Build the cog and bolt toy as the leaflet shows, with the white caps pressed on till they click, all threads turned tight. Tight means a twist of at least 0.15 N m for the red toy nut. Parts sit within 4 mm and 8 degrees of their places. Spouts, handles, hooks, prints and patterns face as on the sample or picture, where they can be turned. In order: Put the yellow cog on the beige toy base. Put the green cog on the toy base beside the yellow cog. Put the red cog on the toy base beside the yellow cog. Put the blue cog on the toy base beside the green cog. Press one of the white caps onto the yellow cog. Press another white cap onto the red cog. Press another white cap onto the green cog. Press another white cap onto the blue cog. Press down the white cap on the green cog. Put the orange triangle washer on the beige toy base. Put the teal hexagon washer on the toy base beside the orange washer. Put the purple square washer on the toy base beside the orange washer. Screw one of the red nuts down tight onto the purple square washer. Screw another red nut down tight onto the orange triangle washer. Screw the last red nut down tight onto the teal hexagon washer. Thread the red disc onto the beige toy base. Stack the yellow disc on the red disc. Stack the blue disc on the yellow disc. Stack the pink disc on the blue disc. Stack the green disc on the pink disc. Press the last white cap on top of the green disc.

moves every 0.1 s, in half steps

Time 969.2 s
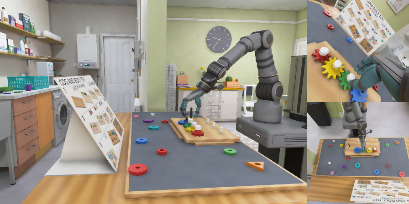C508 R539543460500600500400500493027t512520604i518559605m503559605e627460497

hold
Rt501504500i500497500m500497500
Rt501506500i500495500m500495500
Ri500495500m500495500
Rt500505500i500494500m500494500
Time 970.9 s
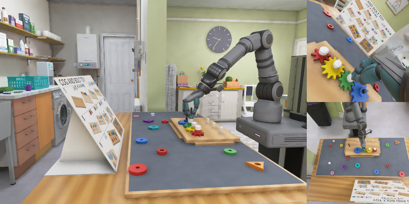C508 R539544460499600500400499493000t513534604i518541605m503540605e626460497

R502522502
hold
R500522502
hold
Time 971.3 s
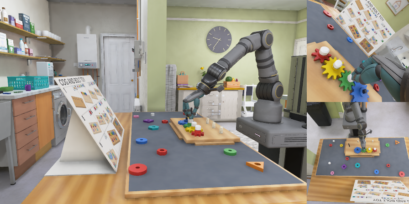C508 R539544460499600499400499493000t512534604i518541605m504539604e626460497

hold
R501514504
R501506504
R500498502
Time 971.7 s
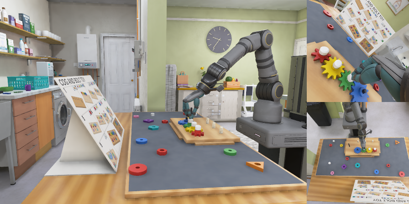C508 R539544460499600500400499493000t512534604i518542605m504539604e626460497

R500494502
R500492502i500495498m500500499
Rt501508497
Rt501509497i499494498m500499500
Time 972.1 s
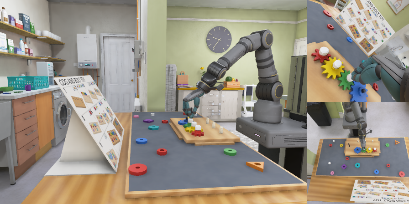C508 R539543460500600500400500493000t513535604i518542605m504540605e626460497

Rt501510496i499493497m500498499
Rt501510496
Ri499492497
Rt501504498i499498499m500502500
R500502500t500493500i499508500m499511501
Rt500486500i500515500m499515501
